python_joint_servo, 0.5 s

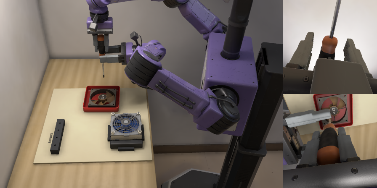R joints 135 1 56 56 3 -114 156, 542 -7 311, 0 2 -100, 97 25 0, 30. L joints 122 6 69 110 -96 -130 -16, 538 -9 278, 97 25 -7, -25 97 1, 57. Torso joints 712. Camera 183 993 948, 15 -76 -64, -98 -21 2
right.servo_j([2.354, 0.010, 0.973, 0.972, 0.048, -1.997, 2.723])
right.gripper.move(0.030)
left.servo_j([2.124, 0.104, 1.201, 1.926, -1.671, -2.275, -0.285])
left.gripper.move(0.057)
torso.move(0.712)

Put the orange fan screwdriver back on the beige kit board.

right.gripper.move(0.020)
left.servo_j([2.125, 0.103, 1.199, 1.925, -1.672, -2.273, -0.285])
left.gripper.move(0.000)
